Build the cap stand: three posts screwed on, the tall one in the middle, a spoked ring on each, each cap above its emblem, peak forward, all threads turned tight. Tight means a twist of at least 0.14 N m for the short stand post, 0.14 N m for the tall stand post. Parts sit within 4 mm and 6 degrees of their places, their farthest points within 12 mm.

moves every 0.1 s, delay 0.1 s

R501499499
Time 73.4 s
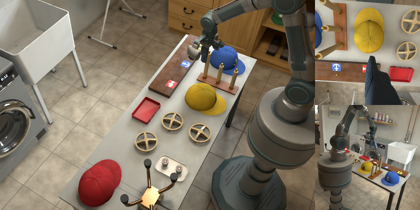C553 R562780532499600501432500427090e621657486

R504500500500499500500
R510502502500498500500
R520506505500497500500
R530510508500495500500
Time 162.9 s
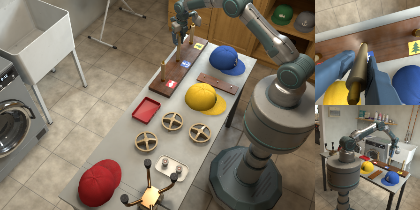C553 R536813607500600500587500550024e594703546

R502498496500525500500
R502498494501548500500
R501498492501560499500
R500498492500562499500
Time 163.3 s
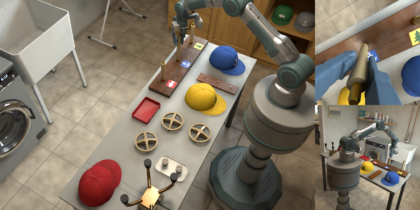C553 R537813605499600500600501507023e594701545

R498498492500563499500
R497498493500563499500
R495498494500562499500
R494498495500562499500
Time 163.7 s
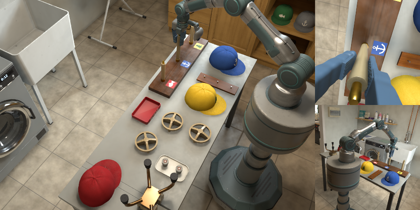C553 R536813603499600500568501426023e594700543

R493498497499562499500
R493498498499562499500
R493498500500562500500
R494498501500562500500
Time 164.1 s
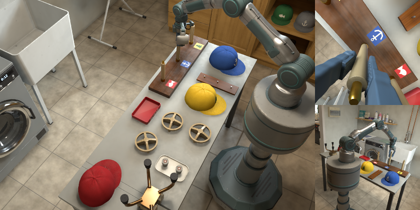C553 R534813602500600501485501401023e592701543

R494498503500562500500
R494498505500563500500
R496498506500563500500
R497498507501562500500
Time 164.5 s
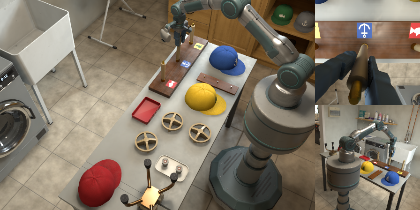C553 R532813603501600500414500450023e591705544

R499498507502562500500
R500498508502562500500
R502498507501562499500
R504498507501562499500
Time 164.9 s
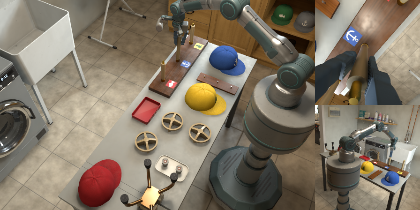C553 R531813606500600500407500536023e591707545

R505498506501563499500
R506498504501563499500
R507498503501562499500
R508498501500562499500
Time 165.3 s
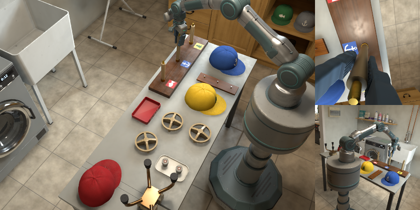C553 R533813608500600500469500595023e592706546

R508498499500562499500
R507498498500559499500
R505498498500538499500
R503498498500515499500
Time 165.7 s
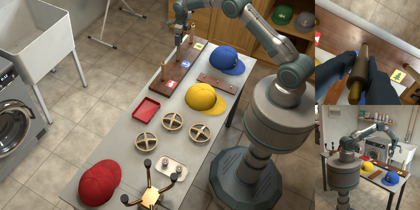C553 R535813608499600500551500586023e593704546

hold
hold
R502498500500500499510
R502498501500496499500
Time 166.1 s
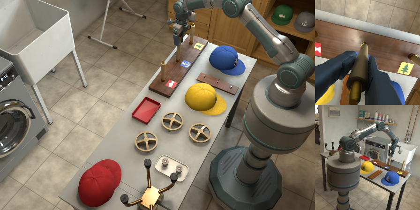C553 R535813608500600500555500583023e593704546

R500498503500475500500
R497498504500452500500
R493499501499440500500
R492499499500437500500
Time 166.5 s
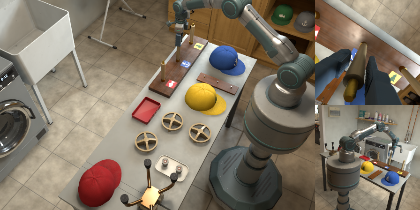C553 R534813609501600500503500600034e592707547

R492499497500437501500
R494499495500438501500
R495499493499438501500
R496498492499437501500
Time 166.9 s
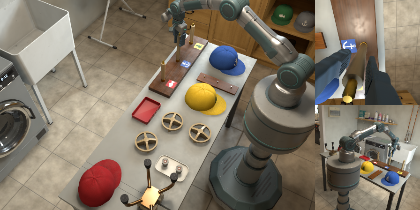C553 R531813608500600500424500565034e591708546

R497498491500437501500
R499499491500438501500
R501499490500438500500
R503498491499438500500
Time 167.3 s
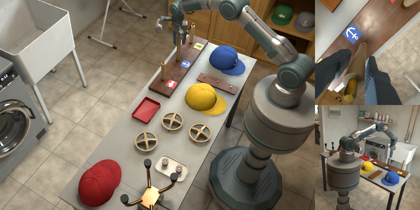C553 R530813604500600501402500481034e590706544

R505498492499438501500
R507499493499438501500
R508499494500437500500
R509498496500437500500
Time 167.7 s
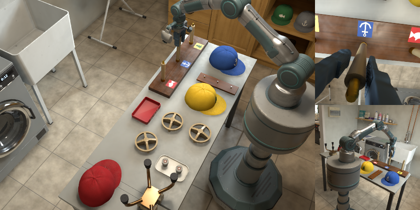C553 R532813602500600501454500411034e592702543

R509498498499438500500
R510498500499438500500
R509499501499438500500
R508499502500437501500
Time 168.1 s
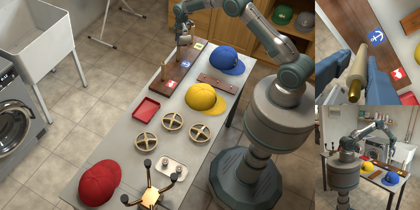C553 R535813602500600500540500408034e593700543

R507498504500437501500
R506498506500438500500
R504499507500438500500
R502499507500437500500
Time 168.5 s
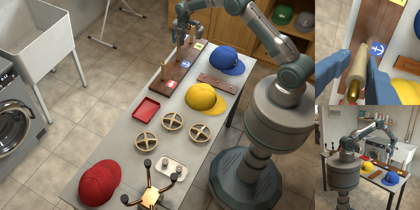C553 R537813604500600499597500474034e594701544

R500498507500437500500
R498499506500442501466
R497499502500463501500
R498499499500485500500
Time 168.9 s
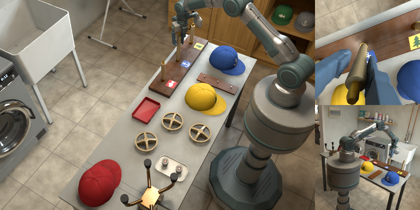C553 R537813607500600499588500548031e594703546

hold
R501498498500505500500
R501498496501526500500
R502498494501548499500
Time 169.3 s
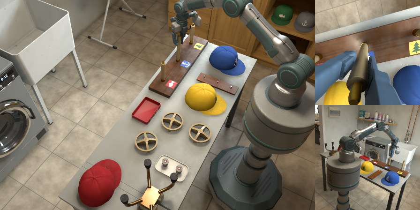C553 R537813606500600499593500538024e594703545

R501498493501560499500
R500498492500562499500
R498498493500562499500
R497498493500562499500
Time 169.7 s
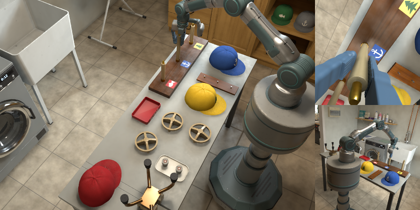C553 R537813604499600500589501453023e594701544

R495498494500562499500
R494498495500562499500
R493498497499562499500
R493498498499563499500
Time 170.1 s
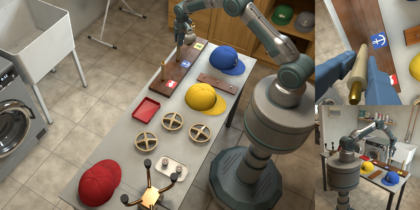C553 R535813602499600501519501402023e593701543

R493498500500563500500
R494498501500562500500
R494498503500562500500
R495498505500562500500
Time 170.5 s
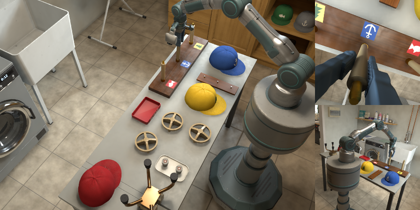C553 R532814602500600500435501424024e591703543

R496498506500562500500
R497498507501562500500
R499498507501562500500
R500498507502562500500
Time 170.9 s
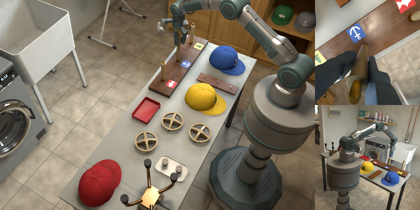C553 R531814605500600499400500502024e591706545

R502498507502563499500
R504498507501563499500
R505498505501562499500
R506498504501562499500
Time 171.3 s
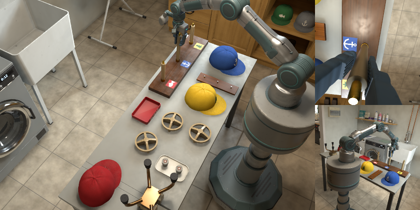C553 R532814607500600500439500579024e592707546

R507498503501562499500
R508498501501563499500
R508498499500563499500
R507498498500558499500
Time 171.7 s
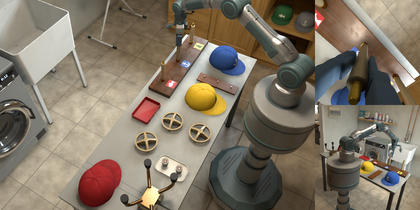C553 R534814608500600500524500597024e593705546

R505498498500537499500
R503498498500515499500
R501498499
hold
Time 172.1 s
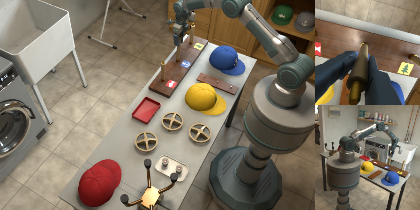C553 R535814608500600500555500584024e593705546

R501498499500500500510
R502498500
R502498501500496500500
R500498503500477500500
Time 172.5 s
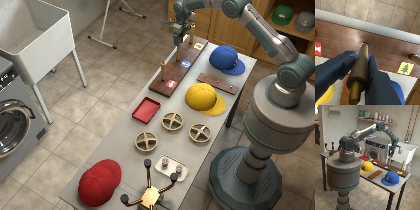C553 R536813608500600500553500585033e593705546

R496499502500457500500
R494500501500446500500
R493499499500443501500
R493498498500443501500
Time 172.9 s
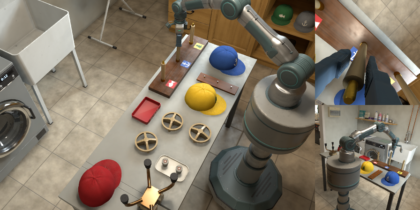C553 R533814609501600500487500599034e592707546

R494498496500444501500
R495499495499444501500
R496499493499444500500
R497499493500443500500
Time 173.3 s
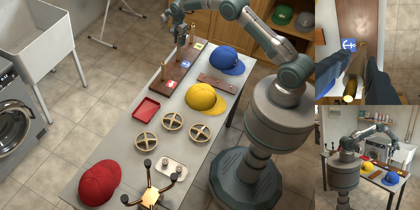C553 R531814607501600500419500559034e591708546

R498498491500443501500
R500498491499444501500
R501498492499444501500
R503499493499444501500
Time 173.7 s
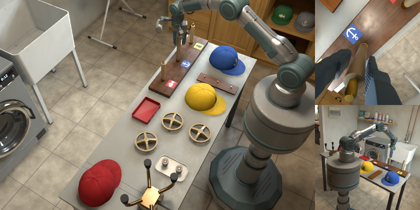C553 R530814604500600500402500482034e590706544

R505498494500447500466
R505498496500466500500
R504499498
R501499499
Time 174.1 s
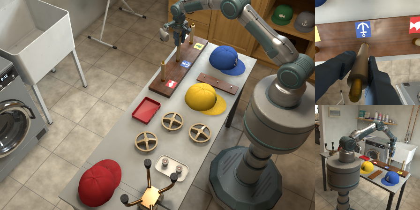C553 R531814603500600501423500437024e591704543

R501499500500504500500
R500499501500524500500
R499499504500547500500
R499499505500559500500
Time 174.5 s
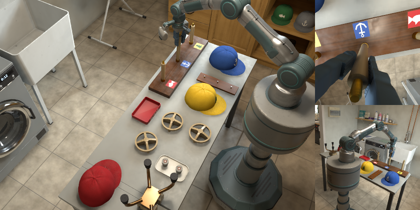C553 R531814604500600500406500465024e591705544

R500499505501561500500
R501499505501561499500
R502499505501561499500
R504499504501561499500
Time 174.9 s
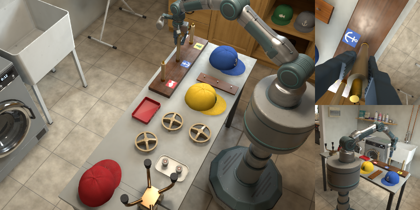C553 R531814607500600500413500550024e591707545

R504499503501561499500
R505499502501561499500
R506499501500558499500
R505498501500537499500
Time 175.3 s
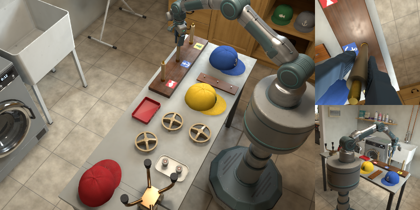C553 R533814608500600500480500598025e592706546

R503498500500515499500
hold
R501498499
hold
R501498500500503500500
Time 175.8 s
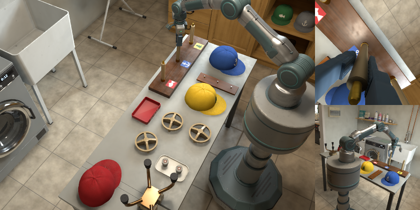C553 R533814608500600500493500600024e592706546

R503498499500517500500
R504498499500533500500
R505498498500541500500
R505498497499540500500
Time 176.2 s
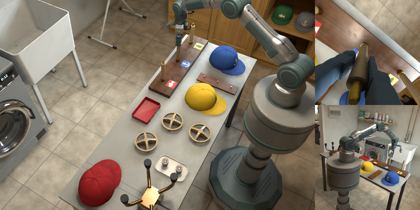C553 R534814608500600501530500595024e593705546

R504499497499526500500
R502499498
hold
R501499499500501500500
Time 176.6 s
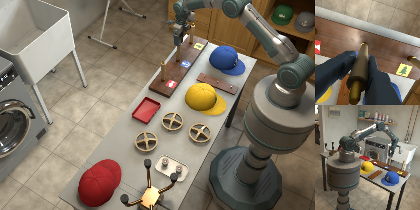C553 R535814608500600500551500586024e593705546

hold
hold
R501499499500500500514
hold
hold
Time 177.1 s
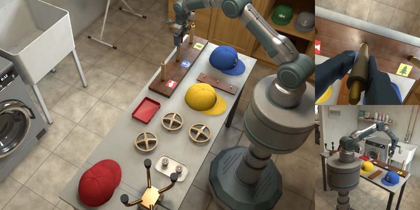C553 R535814608500600500551500586037e593705546

hold
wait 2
R501496499
R501492500
R502483501
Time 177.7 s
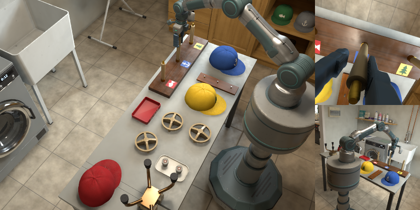C553 R535813608500600500551500586038e593704546

R502473501
R501461500
R500455497500499500518
R497458488500497500500
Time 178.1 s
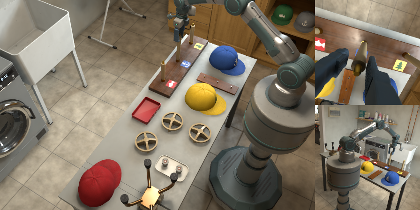C553 R536799608500600500551500586041e596697544

R493469477500494499500
R487485463500490499500
R482496451499487500500
R481505446500485500500
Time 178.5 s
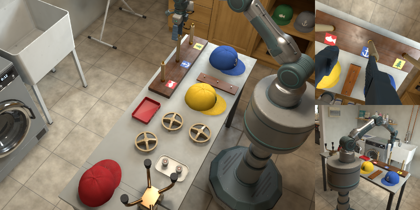C553 R531791595500600500539500592056e595689535

R482508446500485500500
R482509445499485500500
R482508445499485500500
R481509445500485500500
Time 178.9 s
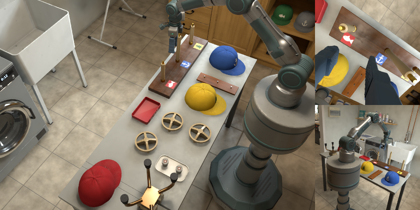C553 R522795573501600500519500598056e590685525

R481509445500484501500
R481508446499484501500
R482508446499485500500
R482509446499485500500
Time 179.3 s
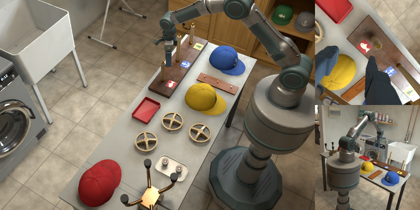C553 R514800550501600500496500600056e585684514

R482509446499485500500
R482508446500485501500
R482508446500485501500
R483508446499485501500
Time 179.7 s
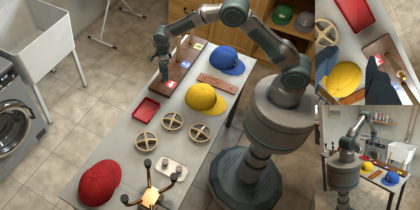C553 R505804528501600501475499597056e580685503

R482508447499485500500
R482509447499485500500
R482509446499484500500
R482509446499485501500
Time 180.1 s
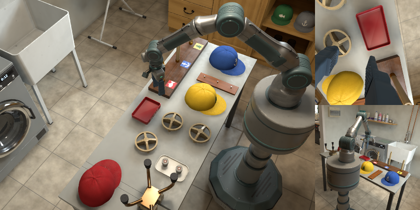C553 R497808505501600500454500589056e574690492

R482508446500485501500
R482508447500485501500
R482508447499485501500
R482508447499485500500
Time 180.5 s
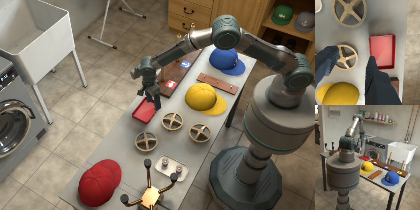C553 R488812483500600501436500577056e569696480

R482509447499485500500
R483512449499486501500
R485517455499487501500
R489526467500490501500
